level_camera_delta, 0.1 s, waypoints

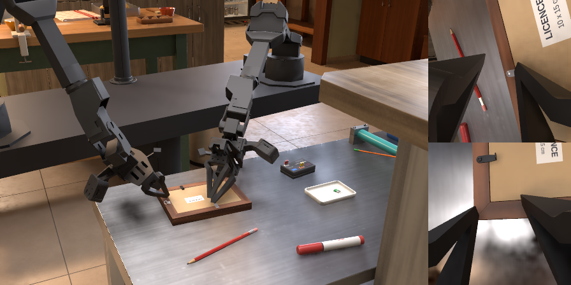R -120 508 904, 49 81 30, 52 0 -85, 40. L 1 495 861, -27 67 -69, 24 74 63, 29. Camera 1257, 0 40 92, 100 0 0

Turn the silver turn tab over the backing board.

R500500500500500500499 L500492503500499500501
